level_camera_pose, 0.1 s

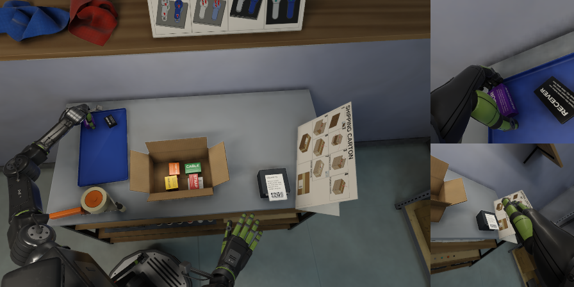R 68 939 105, 15 95 26, 46 -30 83, 30, tips 55 104 74, 27 144 97, 4 154 102, -18 145 97, -40 122 85. L -612 1208 724, 0 100 0, 42 0 -91, 81, tips 15 1 125, 21 -95 125, 4 -95 125, -12 -95 122, -28 -95 107. Base. Camera 1237, 1 90 44, 100 -1 0
R517735276515595526546470583030t500500500i500500500m500500500r500500500l500500500 L347802431500600500542500409081t500500500i500500500m500500500r500500500l500500500 B500500500

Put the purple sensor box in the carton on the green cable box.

Ri500499500r501500500l500500499 L347802431500600500542500409075t500497499i500508500m500506500r500504500l500505502
